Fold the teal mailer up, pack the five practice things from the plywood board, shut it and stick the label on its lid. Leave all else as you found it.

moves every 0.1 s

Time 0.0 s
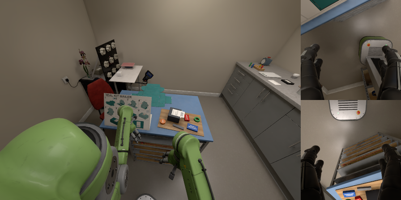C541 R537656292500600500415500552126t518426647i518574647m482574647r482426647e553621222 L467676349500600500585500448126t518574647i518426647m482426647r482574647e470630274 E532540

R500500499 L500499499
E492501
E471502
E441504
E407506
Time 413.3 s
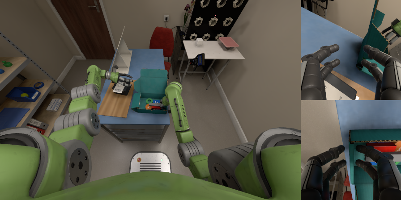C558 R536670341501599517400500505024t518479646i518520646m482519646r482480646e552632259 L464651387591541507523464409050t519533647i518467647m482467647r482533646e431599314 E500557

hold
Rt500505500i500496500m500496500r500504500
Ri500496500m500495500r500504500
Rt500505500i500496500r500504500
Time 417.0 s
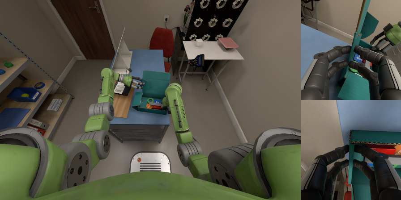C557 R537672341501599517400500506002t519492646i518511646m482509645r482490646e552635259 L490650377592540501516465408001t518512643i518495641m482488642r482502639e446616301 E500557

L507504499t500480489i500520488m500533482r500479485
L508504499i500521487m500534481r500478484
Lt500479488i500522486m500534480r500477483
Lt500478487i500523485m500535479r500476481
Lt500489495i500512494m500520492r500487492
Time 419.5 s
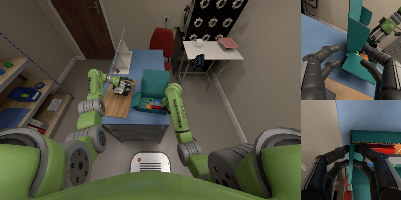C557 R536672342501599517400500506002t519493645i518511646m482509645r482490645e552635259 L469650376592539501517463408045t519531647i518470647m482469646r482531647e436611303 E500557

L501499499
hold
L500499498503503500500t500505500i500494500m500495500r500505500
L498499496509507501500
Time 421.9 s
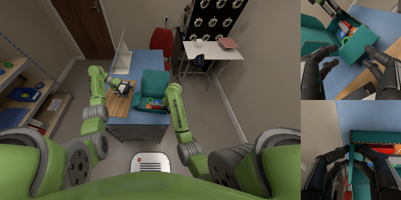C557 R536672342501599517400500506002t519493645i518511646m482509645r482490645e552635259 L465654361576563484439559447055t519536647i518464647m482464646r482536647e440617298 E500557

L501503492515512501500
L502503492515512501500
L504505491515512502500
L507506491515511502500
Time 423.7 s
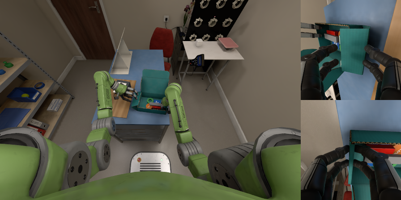C557 R536672342501599517400500506002t518493645i518511646m482509645r482490645e552635260 L472662355567574491427567509055t519536647i518464647m482464646r482536647e447631287 E500557

hold
L503504499
L506508498
L507508498
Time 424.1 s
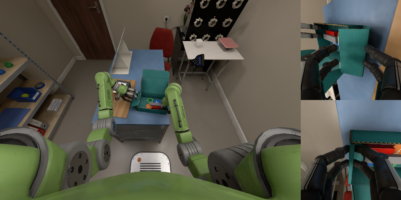C557 R536672342501599517400500506002t518493645i518511646m482509645r482490645e552635260 L473664355567574491427567509055t519536647i518464647m482464646r482536647e447632286 E500557

L506506498
L505505498
L506506498500500500500
L507507498
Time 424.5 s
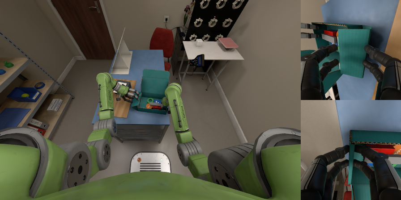C557 R537672342501599517400500506002t518493645i518511646m482509645r482490646e552635260 L474665355566575492426566509055t519535646i518464647m482464646r482535646e448633286 E500557

Ri501456468m501460470r501541471 L509508497
L508508497t499501501
Lt499501501r500501502
Lt499501501r500501502
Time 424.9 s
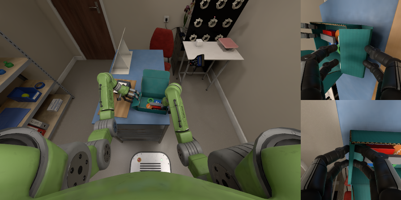C557 R537672342501599517400500506002t518493645i518511646m482509645r482490646e552635260 L474666356565576492425565509056t519536646i518464647m482464646r482536646e449633287 E500557

Lr500501502
hold
hold
hold
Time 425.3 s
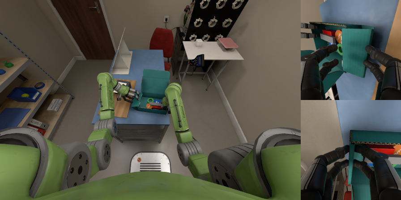C557 R537672342501599517400500506002t518493645i518511646m482509645r482490646e552635260 L474666356564576492424565509057t518537647i518464647m482464646r482538646e449633286 E500557

L509507497r500499502
L510508497r500498502
Ri501457468m501460470r501541472 L511509496t500498500
L512509496
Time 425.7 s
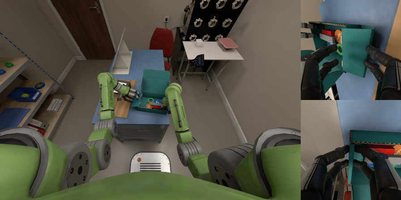C557 R537672342502599517400501506002t518493645i518511646m482508645r482490646e552635261 L475666356564577493424564510058t518538647i518464647m482464646r482538647e449633287 E500557

L513510495t500497500r500497501
L514510495t500498500i500502499m500501500
Lt500494499i500508498m500507499r500492499
Lt500493500i500509499m500509499r500490499
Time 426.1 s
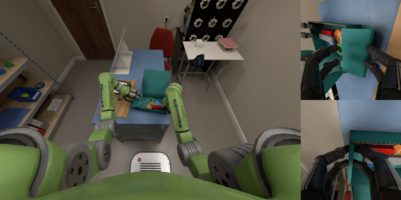C557 R537672342502599517400501506002t518492646i518511646m482508645r482490646e552635261 L476666356563577493423563510052t518537646i518468646m482468646r482536646e450633286 E500557

Lt500493500
L511510495
hold
Lt500503502m500499500r500501501
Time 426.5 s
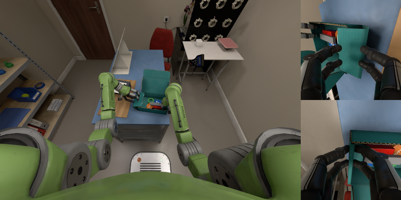C557 R537672342502598517400501506002t518493645i518511646m482508645r482490646e552635261 L476666356564577492424564510036t518525643i518473646m482473645r482525644e449633287 E500557

Lt500507503i500498501m500497501r500506502
Li500496500m500496500
Li500495501m500496501
L508511496499499498500t500510503i500495500m500496500r500509502
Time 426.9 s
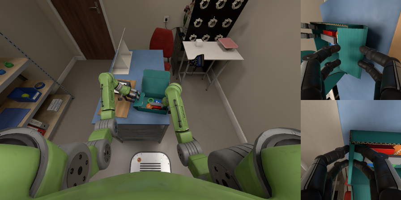C557 R537672342502598517400501506002t518493645i518511646m482508645r482490646e552635261 L476666356564576492425565510039t518524643i518469646m482469646r482524644e449633287 E500557

L510511495500499501500r500510503
L512512495500500504500t500510504m500498500
L513512495500500505500t500510504i500498500r500510503
L513513495500500505500m500499501
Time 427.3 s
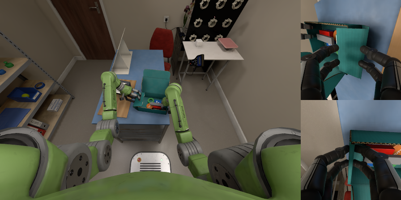C557 R537672342502598517400501506002t518493646i518511646m482508645r482490646e552635261 L478666356557582493419557511044t519526643i518467646m482467646r482526644e451633287 E500557

L514513495500500505500
L514514495500500506500m500499500
L514514494500500506500r500507502
L513514495500500504500
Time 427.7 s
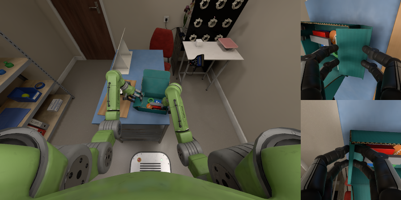C557 R537672342502598517400501506002t518493645i518511646m482508645r482490646e552635261 L479667356546589495412546511049t519531645i518466646m482466646r482533645e454633286 E500557

L510513495499500501500
L509512495
hold
Li500499500
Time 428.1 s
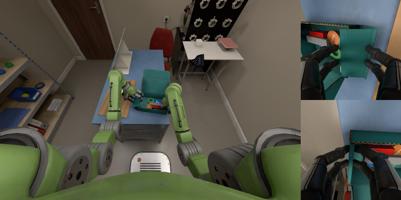C557 R537672342502599517400501506002t518493646i518511646m482508645r482490646e552635260 L480668356543590495410543512056t519538646i518466646m482466646r482541646e456634285 E500557

Lt500494500i500504500m500505500r500490500
Lt500489499i500510499m500510499r500483499
Lt500483497i500518496m500518496r500475496
Lt500483497i500516496m500516496r500474496
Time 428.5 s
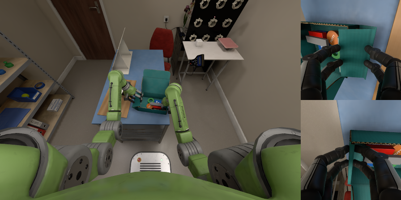C557 R537672342502599517400501506002t518493646i518511646m482508645r482490646e552635260 L480668356543590495410543512041t519532645i518475645m482478644r482534645e456634285 E500557

Lt500485499i500515497m500510498r500478498
Lt500501502i500496501m500494501r500498501
L505510496t500511505i500491503m500490503r500510504
Rt499531478i501456467m501460470r501541471 Lt500516506i500487503m500488503r500516505
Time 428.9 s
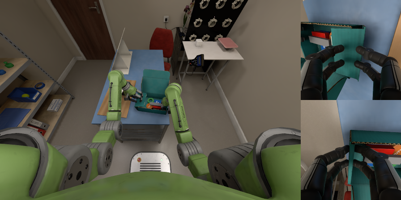C557 R536672342501598517400500506002t518493645i518511646m482508645r482490646e551635261 L481667355545589495411545512025t519517641i518477645m482476645r482516642e455634286 E500557

L501510497499499499500t500516506i500491502m500491502r500516505
L499508497500499502500i500493501m500493501r500516504
L498506497500499505500t500514504i500495500m500495500
L497504497500500506500t500511503r500511502
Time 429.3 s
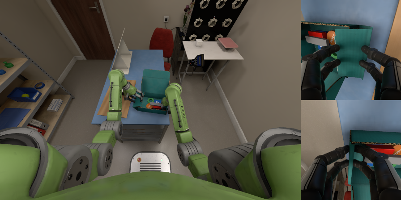C557 R536672342501599517400500506002t518493645i518511646m482508645r482490646e551635260 L479667355539592495409539511046t519531645i518468646m482468646r482529645e456633285 E500557

L497503497500500506500i500497500m500498500r500506501
L497501497501500507500m500498500r500503501
Ri501456467m501460470r501542470 L496499498501500507500r500502501
L496498499501500508500t500502500i500497500m500497500r500504501
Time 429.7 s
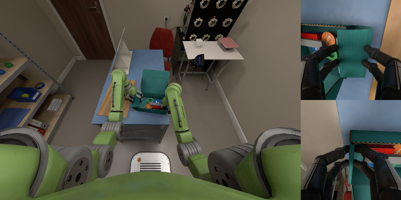C557 R536672342501599517400500506002t518493645i518511646m482509645r482490646e551635260 L478667354529595496405530512052t519534646i518466646m482466646r482534646e457633284 E500557

L494499500500500504500
L493501500500500497500r500502500
Re500502500 L491503500499500492500e491497500
L491503500499500491500
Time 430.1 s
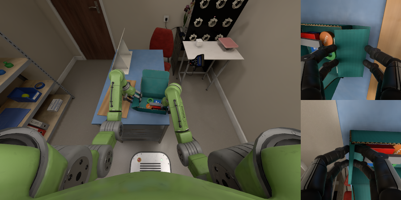C557 R536673342501599517400500505002t518493645i518511646m482509645r482490646e551636260 L475669355534594496407534512057t519536646i518463646m482465646r482536646e456633284 E500557

L492502500499500494500
hold
hold
hold
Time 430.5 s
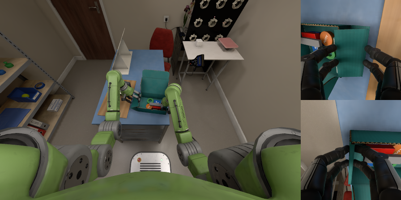C557 R536673342501598517400500505002t518493645i518511646m482509645r482490646e552636260 L474669355537593495408537511057t519536646i518463646m482464646r482536646e454633284 E500557

Li500502500
Lt500502500i500501500m500498500r500501500
L500501499500500499500
L499502500500500498500i500500501
L498503500500500497500t500502501i500498501m500497501r500503501
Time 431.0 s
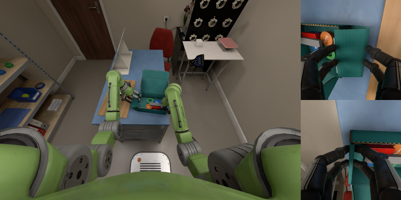C557 R536673342501598517400500505002t518493645i518511646m482509645r482490646e551636260 L474670355538592495408539511059t519538646i518462647m482463646r482537646e454633284 E500557

L497503500500500496500m500498500r500502500
L498504500500500495500t500504500i500496500m500496500r500504500
L499504500500500493500t500501500i500499500m500499500r500501500
L500504499499500492500t500504500i500495499m500496500r500505500
